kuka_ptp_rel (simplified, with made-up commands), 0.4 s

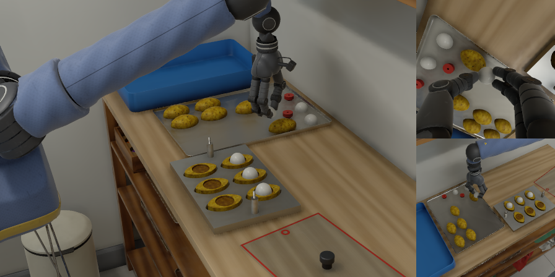R joints 119 23 -120 95 -69 23 -45, 821 -103 86, 2 0 -100, -91 -41 -2, 27, tips 0 -25 177, 15 24 178, -15 25 178. Torso joints 535. Base. Camera -161 -1623 958, 40 79 -47, 87 -48 -6

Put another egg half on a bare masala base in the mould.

PTP_REL {A1 3.90, A2 8.47, A3 -1.71, A4 12.47, A5 0.83, A6 -2.56, A7 -4.98}
GRIP(11.9)
